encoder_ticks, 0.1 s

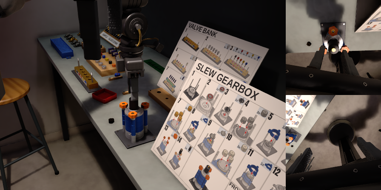R joints 141 6 -97 110 -68 47 -145, 367 -19 444, 0 0 -100, -25 -97 0, 110. L joints 110 55 -121 124 -72 1 -17, 422 365 158, 0 0 -100, 12 -99 0, 40. Torso joints 784. Camera 385 -447 567, 7 89 -46, 100 -9 -1
3654,2119,949,3304,1279,2583,402,110,3299,2672,673,3462,1233,2063,1857,40,784

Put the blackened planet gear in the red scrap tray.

3655,2117,949,3302,1278,2584,402,110,3336,2716,676,3488,1202,2085,1796,40,784
